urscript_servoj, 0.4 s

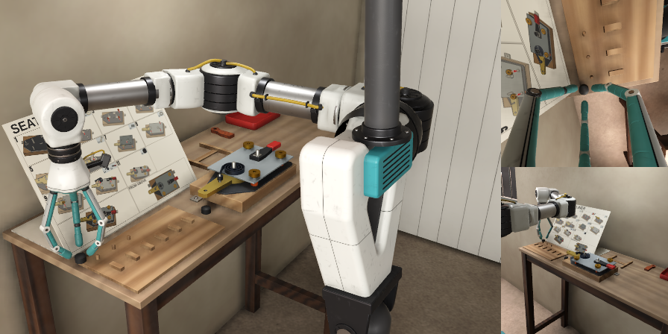R joints 96 -3 -86 64 -91 94 107, 540 191 40, 0 -1 -100, -77 64 0, 33, tips 0 -23 199, 20 12 199, -20 12 199. Torso joints 278. Base. Camera -307 791 708, 52 -73 -44, -81 -58 1
servoj([1.6784, -0.0556, -1.5053, 1.1242, -1.5956, 1.6383, 1.8707])
rq_move(207)
set_thumb([0.000, -0.023, 0.199])
set_index([0.020, 0.012, 0.199])
set_middle([-0.020, 0.012, 0.199])
set_torso([0.278])
set_base([0.000, 0.000, 0.0000])

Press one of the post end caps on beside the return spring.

servoj([1.6690, -0.0487, -1.5096, 1.1322, -1.6007, 1.6289, 1.8802])
rq_move(206)
set_thumb([0.000, -0.023, 0.200])
set_base([0.000, 0.000, 0.0004])
